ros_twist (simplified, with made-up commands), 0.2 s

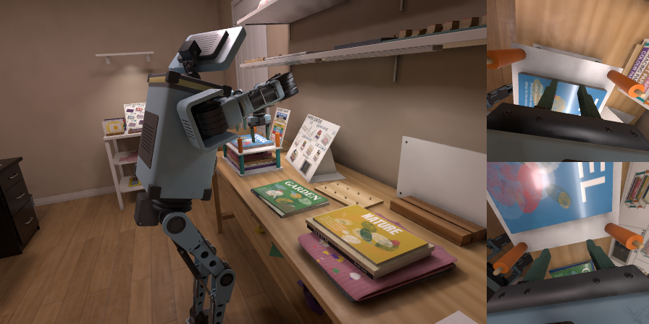R 428 64 192, 0 -3 -100, 98 -19 1, 70. L 491 383 192, 1 2 -100, 98 -21 0, 39. Base. Camera -335 -1131 535, 45 83 -31, 86 -50 -7

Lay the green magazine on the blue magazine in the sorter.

right_twist: {linear: {x: 0.040, y: -0.203, z: 0.027}, angular: {x: 0.00, y: 0.01, z: 0.12}}
right_gripper: {position: 0.030}
left_twist: {linear: {x: -0.005, y: -0.198, z: 0.027}, angular: {x: 0.00, y: -0.01, z: 0.11}}
left_gripper: {position: 0.030}
cmd_vel: {linear: {x: 0.000, y: 0.000}, angular: {z: 0.00}}
